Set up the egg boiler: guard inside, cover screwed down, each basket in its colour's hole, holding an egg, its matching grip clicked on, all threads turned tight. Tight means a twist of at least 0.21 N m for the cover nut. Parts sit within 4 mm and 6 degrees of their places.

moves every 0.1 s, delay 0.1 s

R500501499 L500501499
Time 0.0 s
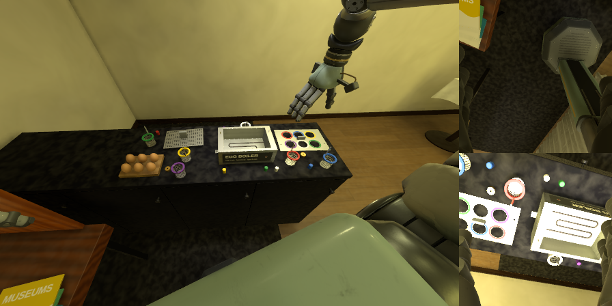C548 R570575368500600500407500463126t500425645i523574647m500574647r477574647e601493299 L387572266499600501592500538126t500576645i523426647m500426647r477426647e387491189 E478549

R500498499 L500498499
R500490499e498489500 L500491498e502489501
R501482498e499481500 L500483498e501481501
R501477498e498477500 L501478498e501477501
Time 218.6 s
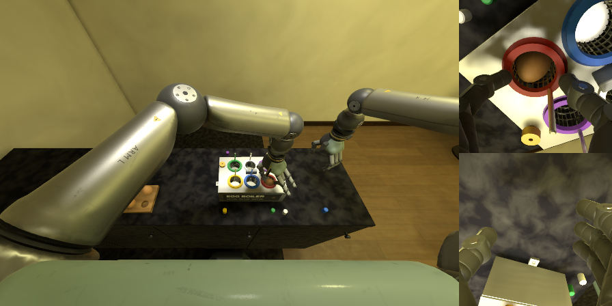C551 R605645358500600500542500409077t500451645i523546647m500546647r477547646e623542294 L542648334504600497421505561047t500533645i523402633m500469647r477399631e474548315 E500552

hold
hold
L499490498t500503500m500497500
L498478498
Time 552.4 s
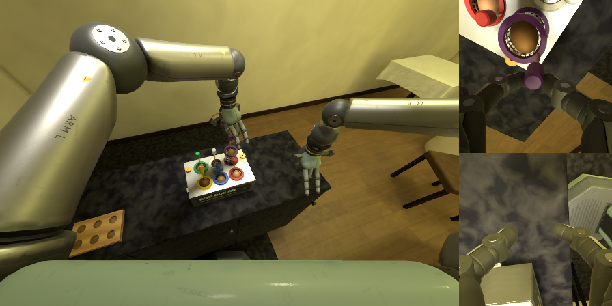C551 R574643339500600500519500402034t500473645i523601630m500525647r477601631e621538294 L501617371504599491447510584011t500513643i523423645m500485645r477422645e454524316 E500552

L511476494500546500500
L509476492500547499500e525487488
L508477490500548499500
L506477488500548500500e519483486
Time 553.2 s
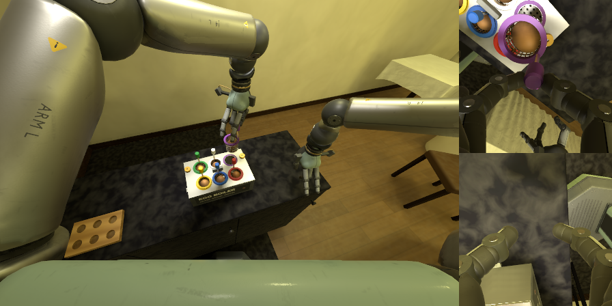C551 R574643339500600500519500402034t500473645i523601630m500525647r477601631e620538295 L507599365507600497556498583011t500513643i523423645m500485645r477422645e449509310 E500552

L493494493509499473500
L494493491509499472500
L496493491509500473500
L496494491509500473500t500471483m500546466
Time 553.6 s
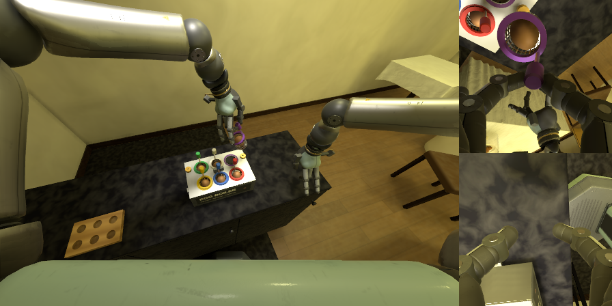C551 R575643339501600500520500402034t500473645i523601630m500525647r477601631e622538294 L507596363546588512548465580011t500513643i523423645m500485645r477422645e414515309 E500552

L495496491509500472500
L493497491509500472500
L492497491510500472500e449543479
L492497492510500472500e458542478
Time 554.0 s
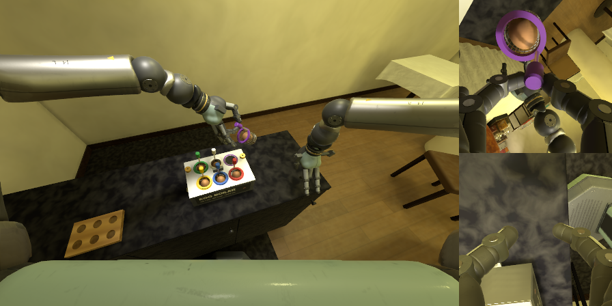C551 R574643339500600500519500402034t500473645i523601630m500525647r477601631e622538294 L505593360576560523527437573011t500513643i523423645m500485645r477422645e387533301 E500552

L492498493509500473500
L494500495507500480500
L497500497
L501500498501501497500
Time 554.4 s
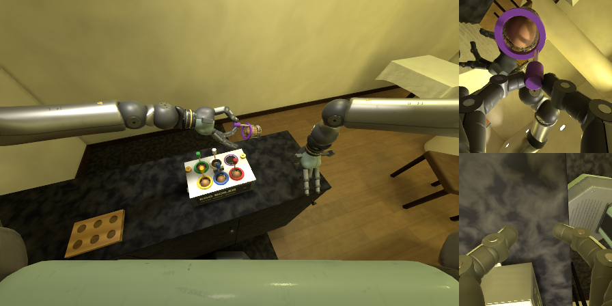C551 R575643339501600500519500402034t500473645i523601630m500525647r477601631e622538295 L502592358589535529508425566011t500513643i523423645m500485645r477422645e378546295 E500552

hold
hold
hold
hold
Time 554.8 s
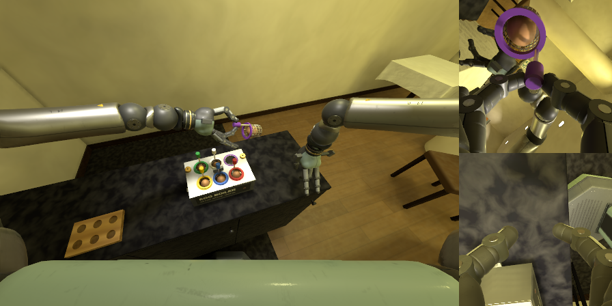C551 R574643339500600500519500402034t500473645i523601630m500525647r477601631e621538295 L502592358590534528508425566011t500513643i523423645m500485645r477422645e377547295 E500552

hold
L498500498502500495500
L497500498503500491500
L496500498503500490500
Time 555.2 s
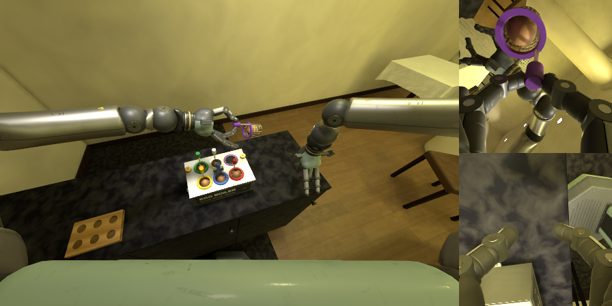C551 R574643339500600500519500402034t500473645i523601630m500525647r477601631e621538295 L502592358592527529503423564011t500513643i523423645m500485645r477422645e376550294 E500552

L497500498504500490500
L497500498504500490500
L497501498503500491500
L498501498503500491500
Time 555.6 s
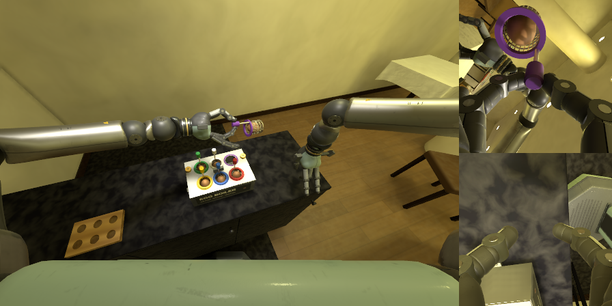C551 R575643339500600500519500402034t500473645i523601630m500525647r477601631e622538295 L501592358595513529492420560011t500513643i523423645m500485645r477422645e375557292 E500552

L498501499500500490500
L496502504482501486500
L495503509462502482500e505516503
L495506511453503481500e507518504
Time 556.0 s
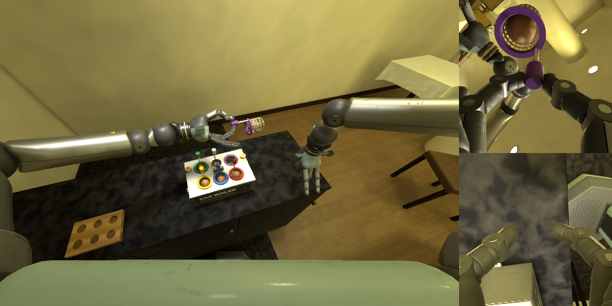C551 R575643339500600500519500402034t500473645i523601630m500525647r477601631e622538295 L499592360596500527478444580011t500513643i523423645m500485645r477422645e376564292 E500552

L496508511452503481500e507520503
L497510509452503482500e508522502
L498511507451504483500e506521500
L499513504449503486500e505517499
